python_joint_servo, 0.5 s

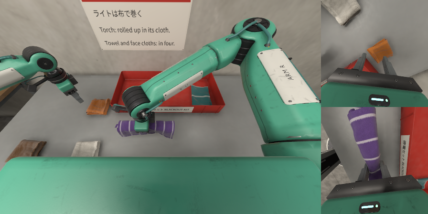R joints 100 4 -102 124 -94 79 30, 340 68 174, 12 0 -99, 99 0 12, 32. L joints 101 78 -101 116 91 -88 -6, 482 427 203, 1 0 -100, 70 71 1, 51. Torso joints 648. Base. Head 0 55. Camera 127 3 627, 57 0 -82, 0 -100 0
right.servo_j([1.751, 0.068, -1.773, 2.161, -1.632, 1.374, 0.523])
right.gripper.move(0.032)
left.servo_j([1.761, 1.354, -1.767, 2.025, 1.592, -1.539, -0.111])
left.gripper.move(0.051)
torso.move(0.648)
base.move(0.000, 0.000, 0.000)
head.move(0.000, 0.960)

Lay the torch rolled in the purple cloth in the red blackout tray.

right.servo_j([1.795, 0.220, -1.736, 2.159, -1.564, 1.398, 0.360])
right.gripper.move(0.027)
left.servo_j([1.761, 1.355, -1.767, 2.025, 1.591, -1.539, -0.112])
